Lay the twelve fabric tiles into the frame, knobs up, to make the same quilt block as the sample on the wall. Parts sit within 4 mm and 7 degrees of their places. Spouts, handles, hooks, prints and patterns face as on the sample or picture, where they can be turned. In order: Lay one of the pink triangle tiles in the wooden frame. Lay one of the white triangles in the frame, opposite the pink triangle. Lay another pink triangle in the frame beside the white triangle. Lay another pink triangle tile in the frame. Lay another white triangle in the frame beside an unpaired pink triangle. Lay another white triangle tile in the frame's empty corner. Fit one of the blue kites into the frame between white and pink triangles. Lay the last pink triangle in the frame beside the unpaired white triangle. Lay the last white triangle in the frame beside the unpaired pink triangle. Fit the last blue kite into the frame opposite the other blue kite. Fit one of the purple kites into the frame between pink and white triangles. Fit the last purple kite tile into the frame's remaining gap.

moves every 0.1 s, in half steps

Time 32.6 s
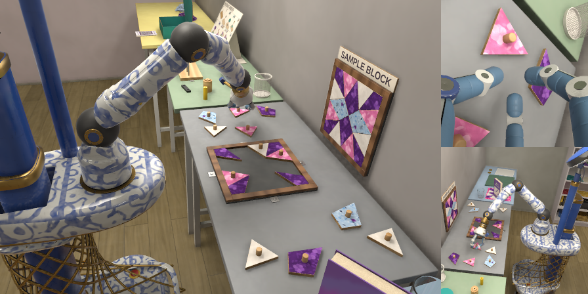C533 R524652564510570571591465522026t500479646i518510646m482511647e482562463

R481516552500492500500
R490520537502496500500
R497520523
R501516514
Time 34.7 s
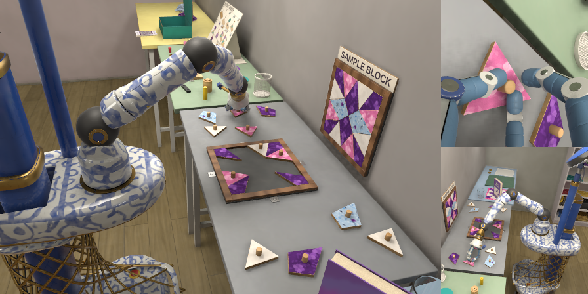C533 R522665582507569572590465525017t500483646i514508646m486508647e487575477

Rt500503499i496497498m504497498
R500496500t500505498i494496497m507496497
R500486500m506496497
R500474498t500505498i496498498m505496497
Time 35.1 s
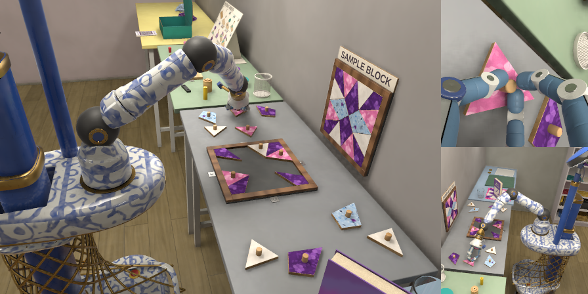C533 R522664582507569572590465525011t500484646i509505644m489508646e487574477

R500460490500502500500t500505498m504495497
R497450480500506500500
R497450462500514500500
R496458446500524500500
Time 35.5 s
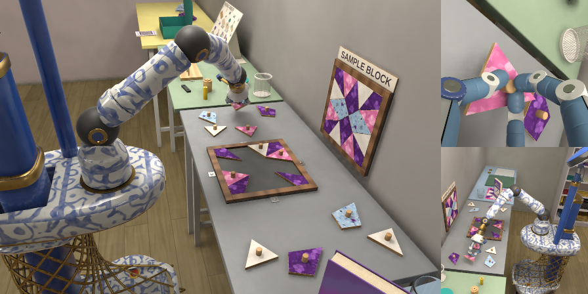C533 R522654577511569571591465520009t500485646i507504643m489508646e482565473

R495472444500532500500
R496486448500534500500
R497494449498536500500
R497498449498536500500m503494498
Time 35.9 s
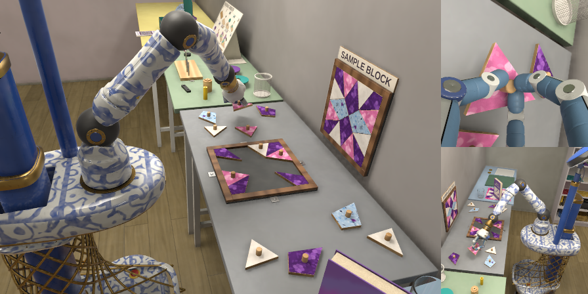C533 R521650565529569566594465496009t500485646i507504643m489508646e474555467

R495500452500534500500e476476487
R495500452500536500500e478480487
R495500452500536500500e474478496
R495500452500536500500e470478503
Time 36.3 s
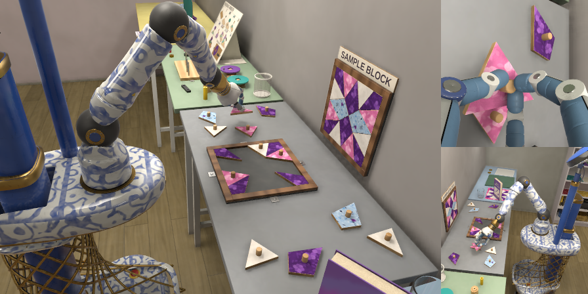C533 R521650554546569556589465471009t500485646i507504643m488508646e469550464

R495500452500536500500e470480505
R495500452498536500500e471482507
R497500451498536500500e473484508
R497500453500536500500
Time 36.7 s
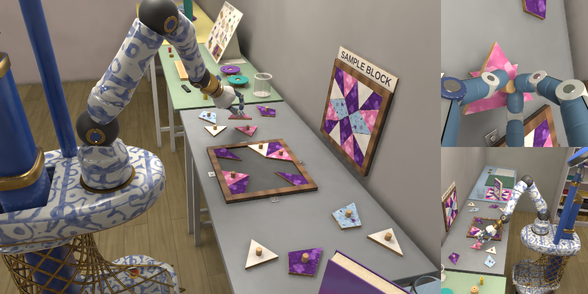C533 R520650542559569541578465448009t500485646i507504643m488508646e463546465

R496500454500536500500
R495500454500536500500
R497500453498536500500
R497502451498536500500
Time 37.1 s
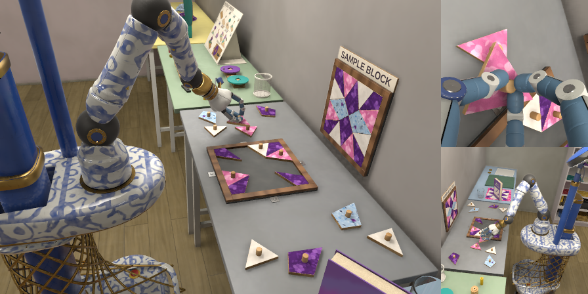C533 R520650531568569524561465429009t500485646i507504643m488508646e459544467

R495500452500536500500
R497500453500536500500
R497500453498536500500
R499502453500536500500
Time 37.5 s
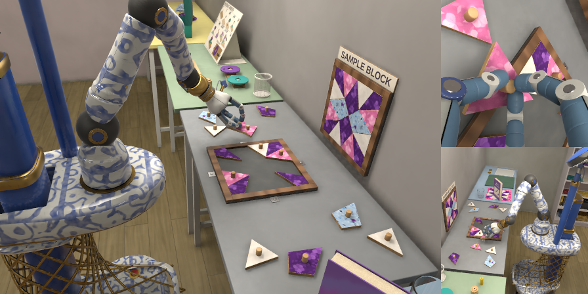C533 R519650520572569504539465415009t500485646i507504643m488508646e457544468

R498504447500534500500
R497508443500530500500
R500514445500520500500
R500522447498512500500
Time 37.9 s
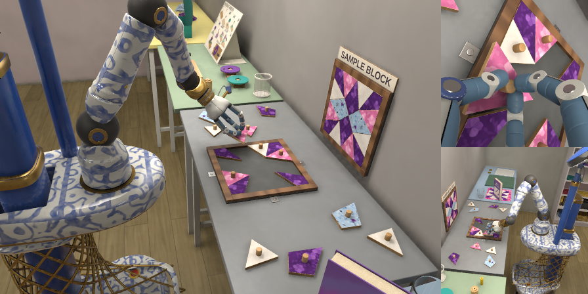C533 R519652507571569489520465408009t500485646i507504643m488508646e457544468

R499528461498506500500
R499532478
R500526490
R499516496t500506497m503493497
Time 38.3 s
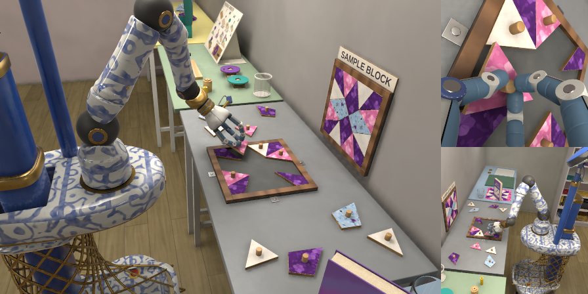C533 R519658501571569487517464408009t500485646i507504643m488508646e460546468

R500508498
hold
hold
hold
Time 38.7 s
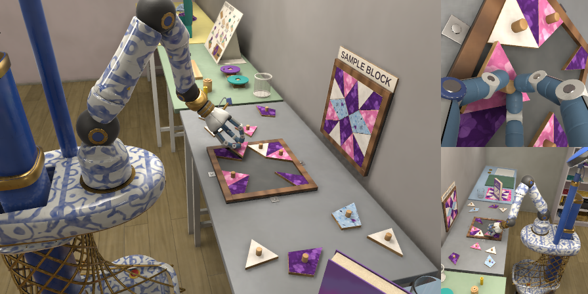C533 R519659501571569487518464408009t500485646i507504643m487507646e461546469

R498504500497496503500
R498506500493492506500
R500508500495494503500
R500508500
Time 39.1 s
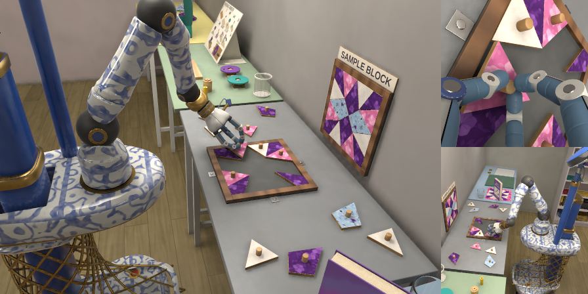C533 R518661501570571487522462410009t500485646i507504643m487507646e462547469

R500508500
R500508500t500505498m505494497
R500508500
R499508502
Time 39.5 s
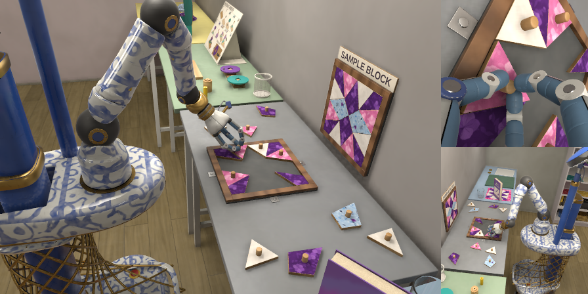C533 R519663501570570487522462410009t500485646i507504643m487507646e464548470

R495506503
R494504501
hold
R498500500
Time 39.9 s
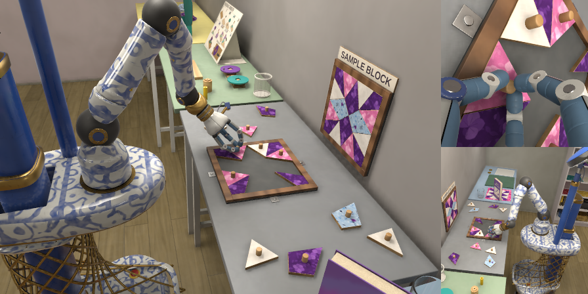C533 R518664502570570487522462410009t500485646i507504643m487508646e464549470

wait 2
R500500500t500503499m504495498
R502502500t500501499m501498499
Rt500499500i501500500m499500500
R500498500i501501500m499500500
R500488500t500498500i502501500m498501500
